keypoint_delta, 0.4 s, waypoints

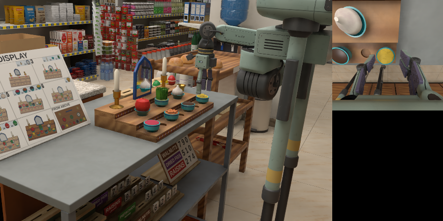R 177 389 1509, 0 100 0, 50 0 86, 64. Base. Camera 475, 2 31 95, 100 -5 0

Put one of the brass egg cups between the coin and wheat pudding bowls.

R476469578496501503504500499
